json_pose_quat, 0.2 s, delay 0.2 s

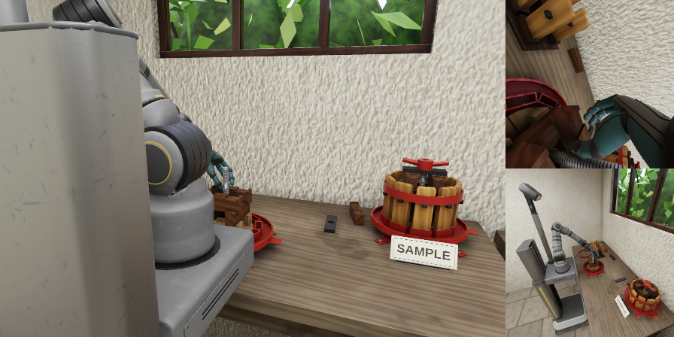R 429 83 158, 1 -48 -88, 100 1 1, 36, tips 13 14 104, 21 63 105, 6 63 105. Base. Camera -389 -309 444, 90 34 -26, 36 -93 0
{"arm": {"position": [0.429, 0.083, 0.158], "rotation": [0.180, 0.682, 0.688, -0.171], "gripper": 0.036, "thumb": [0.013, 0.014, 0.104], "index": [0.021, 0.063, 0.105], "middle": [0.006, 0.063, 0.105]}, "base": [0.000, 0.000, 0.000]}

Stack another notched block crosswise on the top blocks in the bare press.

{"arm": {"position": [0.452, 0.081, 0.190], "rotation": [0.139, 0.763, 0.606, -0.174], "gripper": 0.043, "thumb": [0.013, 0.011, 0.104], "index": [0.020, 0.067, 0.105], "middle": [0.006, 0.067, 0.105]}}
